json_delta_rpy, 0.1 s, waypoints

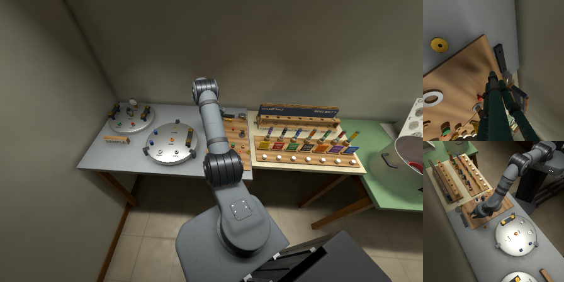R 698 -311 81, 13 -56 -82, 93 -22 29, 23. Base. Head -28 51. Camera 7 133 832, 55 -29 -78, -47 -88 0

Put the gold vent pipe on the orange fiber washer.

{"arm": {"position": {"x": 0.8, "y": -2.7, "z": -5.0}, "rotation": {"roll": -0.4, "pitch": 0.2, "yaw": 1.0}}, "head": {"pan": 0.3, "tilt": -0.1}}
